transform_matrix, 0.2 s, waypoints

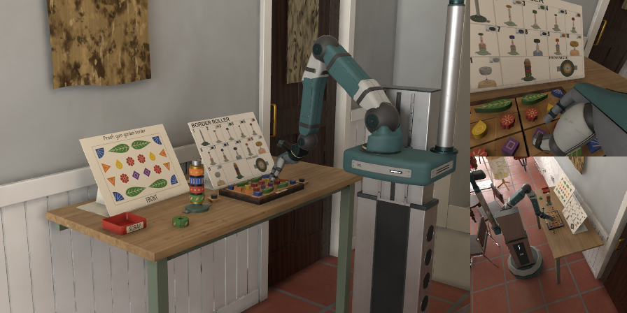R 11 -490 60, 38 -34 -86, -71 -71 -3, 13, tips 15 28 125, 15 67 126, 7 44 71. Base. Camera 1843 870 674, -74 -63 -23, -65 76 0
matrix: 0.598 -0.706 0.380 0.011 -0.617 -0.708 -0.344 -0.490 0.512 -0.029 -0.859 0.060; gripper: 0.013; thumb: 0.015 0.028 0.125; index: 0.015 0.067 0.126; middle: 0.007 0.044 0.071
base: 0.000 0.000 0.000

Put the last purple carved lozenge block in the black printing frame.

matrix: 0.598 -0.705 0.381 0.011 -0.617 -0.708 -0.344 -0.490 0.512 -0.029 -0.858 0.070; gripper: 0.012; index: 0.016 0.067 0.126; middle: 0.006 0.044 0.073
